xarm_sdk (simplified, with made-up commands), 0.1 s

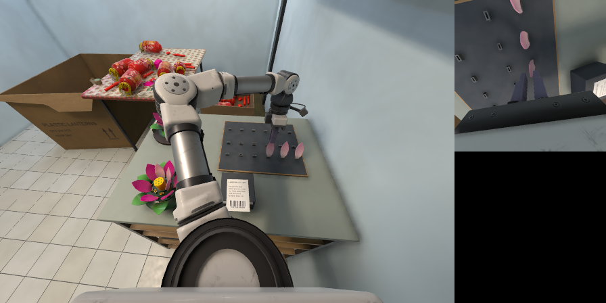R 701 -191 110, -19 1 -98, -98 9 19, 14. Base. Head 0 50. Camera 247 0 568, 64 0 -77, 0 -100 0
arm.set_servo_cartesian([701.0, -190.9, 110.3, 169.0, -0.5, -95.2])
arm.set_gripper_position(107)
base.move(0.0, 0.0, 0.0)
head.move(0.0, 50.1)

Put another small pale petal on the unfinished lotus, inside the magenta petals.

arm.set_servo_cartesian([697.7, -190.9, 94.4, 169.0, -0.5, -95.4])
base.move(0.0, 0.1, 0.0)
